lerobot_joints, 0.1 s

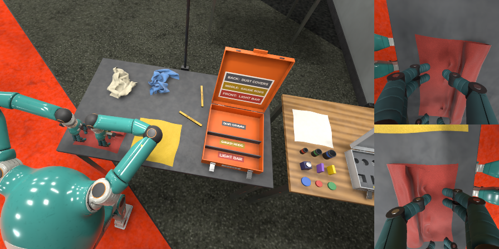R joints 123 59 -71 125 103 -91 -86, 391 -76 53, -1 -1 -100, -100 -1 1, 21, tips 0 -19 143, 12 19 145, -12 19 145. L joints 149 60 -102 125 -68 70 89, 391 73 52, 0 0 -100, 100 2 0, 23, tips 0 20 144, 12 -21 146, -12 -21 146. Torso joints 317. Base. Camera 38 -569 1124, 46 5 -89, 19 -98 5
{"right_j1.pos": 123.0, "right_j2.pos": 58.7, "right_j3.pos": -71.0, "right_j4.pos": 125.0, "right_j5.pos": 102.8, "right_j6.pos": -91.2, "right_j7.pos": -86.0, "right_grip.pos": 16, "right_thumb_x.pos": 0.0, "right_thumb_y.pos": -19.1, "right_thumb_z.pos": 143.5, "right_index_x.pos": 11.5, "right_index_y.pos": 18.7, "right_index_z.pos": 145.3, "right_middle_x.pos": -11.5, "right_middle_y.pos": 18.8, "right_middle_z.pos": 145.3, "left_j1.pos": 148.9, "left_j2.pos": 59.5, "left_j3.pos": -102.2, "left_j4.pos": 125.2, "left_j5.pos": -68.3, "left_j6.pos": 69.7, "left_j7.pos": 89.3, "left_grip.pos": 18, "left_thumb_x.pos": 0.0, "left_thumb_y.pos": 19.6, "left_thumb_z.pos": 144.2, "left_index_x.pos": 11.5, "left_index_y.pos": -20.6, "left_index_z.pos": 145.8, "left_middle_x.pos": -11.5, "left_middle_y.pos": -20.6, "left_middle_z.pos": 145.6, "t1.pos": 316.6, "forward.pos": 0.0, "left.pos": 0.0, "turn_left.pos": 0.0}

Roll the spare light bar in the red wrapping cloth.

{"right_j1.pos": 123.8, "right_j2.pos": 59.0, "right_j3.pos": -72.2, "right_j4.pos": 126.8, "right_j5.pos": 103.0, "right_j6.pos": -90.0, "right_j7.pos": -84.5, "right_grip.pos": 16, "right_thumb_x.pos": 0.0, "right_thumb_y.pos": -17.7, "right_thumb_z.pos": 144.3, "right_index_x.pos": 11.5, "right_index_y.pos": 17.4, "right_index_z.pos": 145.7, "right_middle_x.pos": -11.5, "right_middle_y.pos": 17.5, "right_middle_z.pos": 145.8, "left_j1.pos": 150.0, "left_j2.pos": 59.4, "left_j3.pos": -103.3, "left_j4.pos": 127.0, "left_j5.pos": -68.4, "left_j6.pos": 68.4, "left_j7.pos": 90.7, "left_grip.pos": 16, "left_thumb_x.pos": 0.0, "left_thumb_y.pos": 16.6, "left_thumb_z.pos": 143.7, "left_index_x.pos": 11.5, "left_index_y.pos": -17.0, "left_index_z.pos": 145.7, "left_middle_x.pos": -11.5, "left_middle_y.pos": -18.1, "left_middle_z.pos": 145.5, "t1.pos": 314.8, "forward.pos": 0.1, "left.pos": 0.2, "turn_left.pos": 0.0}
